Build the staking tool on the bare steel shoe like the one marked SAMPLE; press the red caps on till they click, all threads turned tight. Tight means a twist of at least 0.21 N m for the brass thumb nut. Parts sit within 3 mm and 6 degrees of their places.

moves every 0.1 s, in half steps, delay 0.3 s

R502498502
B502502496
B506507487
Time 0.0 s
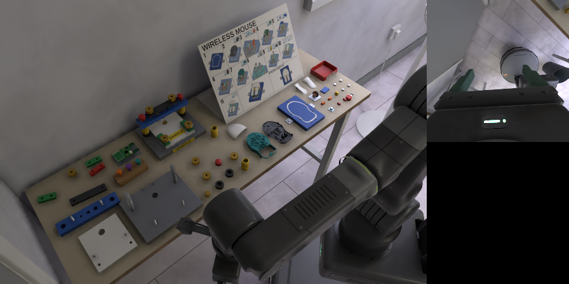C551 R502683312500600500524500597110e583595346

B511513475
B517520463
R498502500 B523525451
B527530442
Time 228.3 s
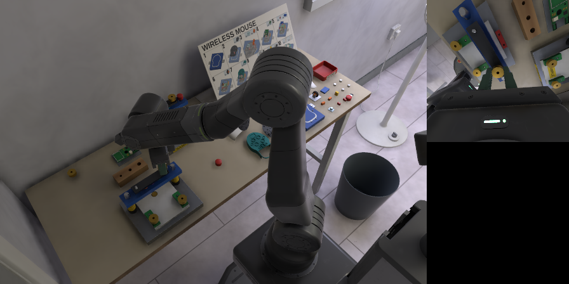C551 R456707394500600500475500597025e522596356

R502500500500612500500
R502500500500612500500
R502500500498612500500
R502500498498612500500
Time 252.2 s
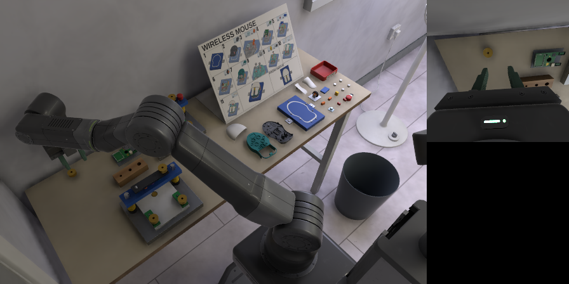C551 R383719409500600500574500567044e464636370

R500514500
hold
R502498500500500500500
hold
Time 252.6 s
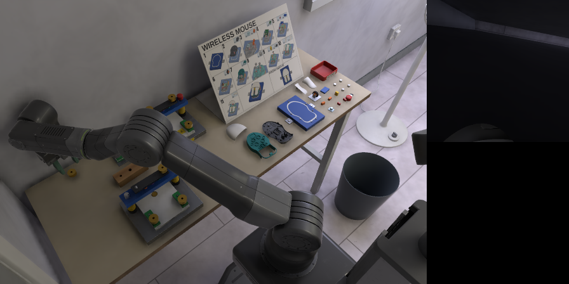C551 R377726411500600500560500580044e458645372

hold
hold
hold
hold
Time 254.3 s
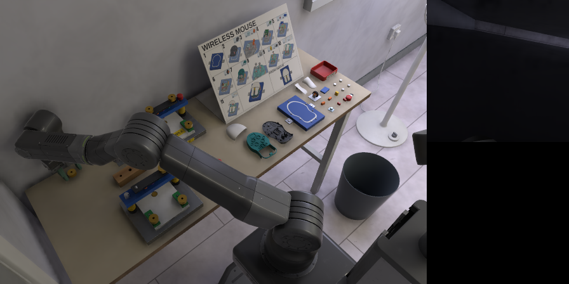C551 R376735411500600500560500580044e456648372

R502496500500500502464
hold
R502496500500500500500
hold
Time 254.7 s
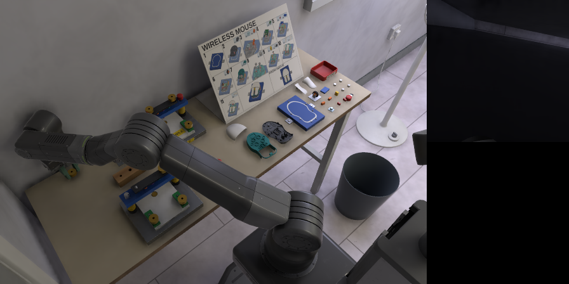C551 R376735411500600500560500580027e456648372

hold
R504498498
hold
hold
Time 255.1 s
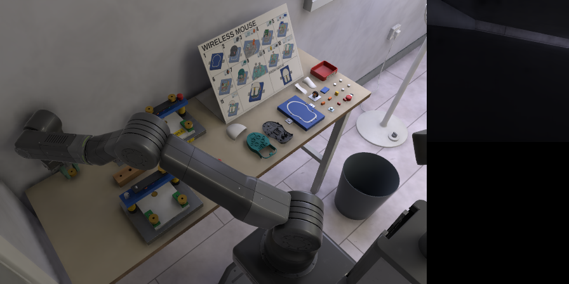C551 R376735411500600500560500580027e456648372

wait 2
R502478500
R504454498500498500500
R515430494500490500500
R528418487500478500500
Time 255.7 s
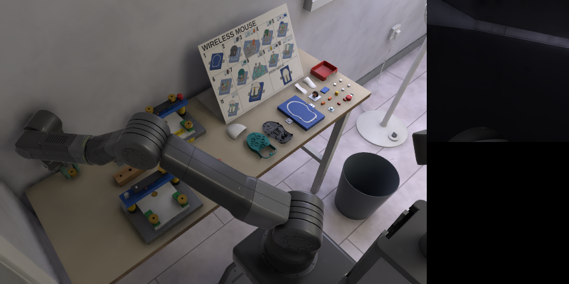C551 R376735410500600500560500580027e456648372

R547422477500462500500
R564438469500448500500
R579452462500436500500
R589462457500428500500
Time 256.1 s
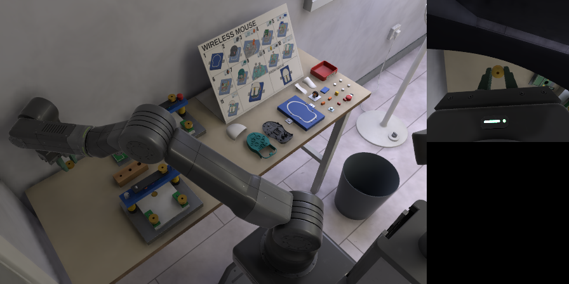C551 R380720409500600500550500587027e460640371

R593468456500424500500
R593470456500422498500
R593470454500422498500
R593470454500424498500
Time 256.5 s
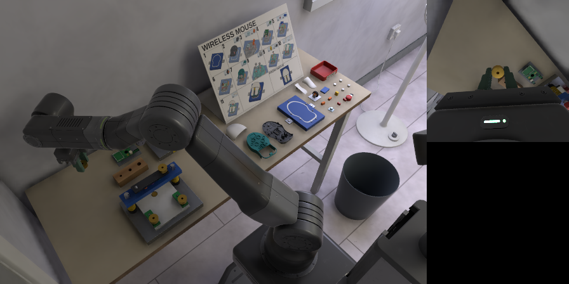C551 R397710400499600500502500600027e475622365

R593468456500424500500
R589470457498424500500
R583476459498430498500
R572484466500440498500
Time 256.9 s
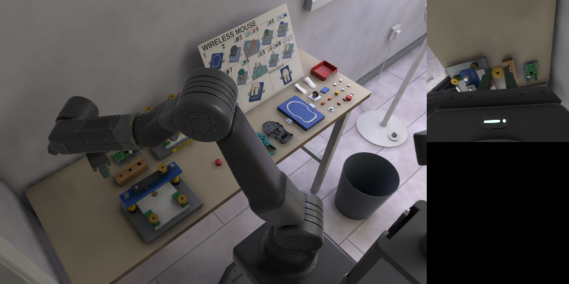C551 R417704390500600501446499584027e493608359

R555496474500454500500
R540506480500468500500
R523516488500480500500
R511520495
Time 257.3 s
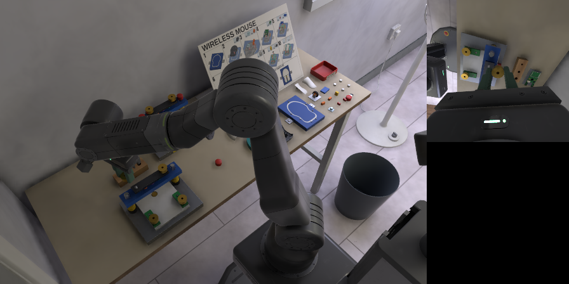C551 R432700383500600500415500552027e510599354

R506514499500498500500
hold
hold
hold
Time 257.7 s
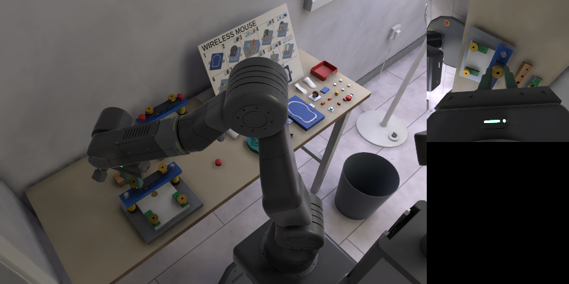C551 R438704379500600500407500537027e513598352

hold
hold
R500498502
R500500502
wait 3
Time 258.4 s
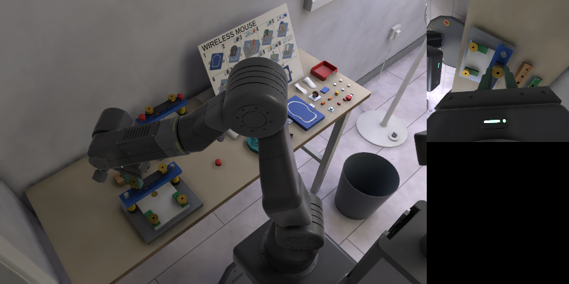C551 R438704380500600500407500537027e513598352

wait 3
R502500500
R502504500
R502506500
R502508500
R502508500
R502508500
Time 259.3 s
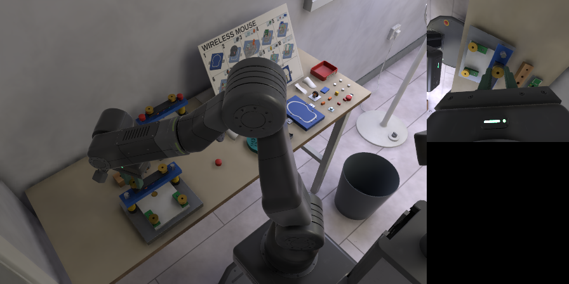C551 R438704380500600500407500537027e513598353

hold
hold
R502500500
hold
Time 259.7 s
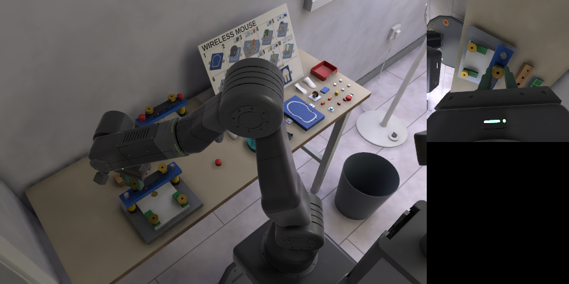C551 R438706380500600500407500537027e512599353

hold
R502500500500546500500
R502500500500594500500
R502500500500610500500
R502500500500612500500
R502500500500612500500
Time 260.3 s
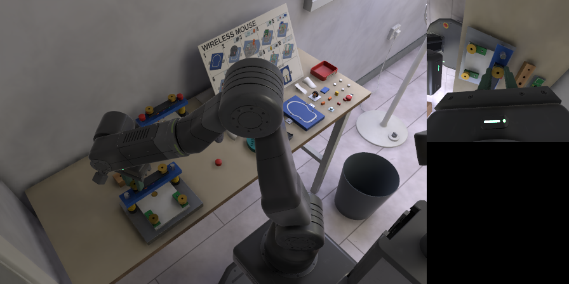C551 R438707380500600500413500549026e512599353

R502500500500612500500
R502500500498612500500
R502500500500612500500
R502500500500612500500
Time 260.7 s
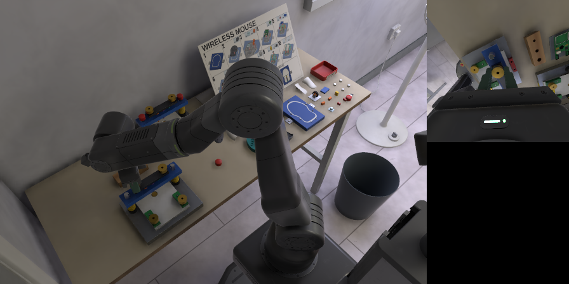C551 R438707380500600500479500598026e512599353

R502500498500612502500
R502500500500612502500
R502500500500612500500
R500500500498612500500
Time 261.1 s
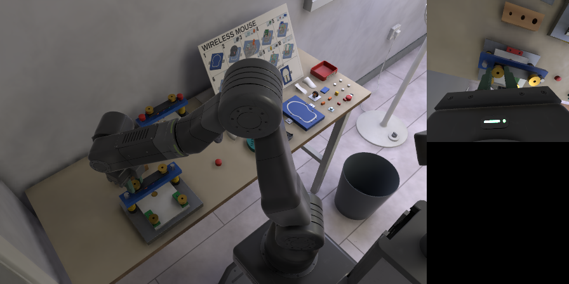C551 R438707380500600500550499587026e511599353

R502500500500612502500
R502500500500614500500
R500500500500614500500
R500500500500612500500
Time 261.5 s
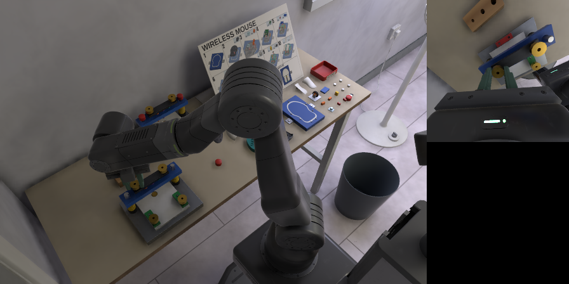C551 R438707380500600500600500510026e511599353

R502500500500612502500
R502500500500612502500
R500500500500604500510
R500500500500564500506
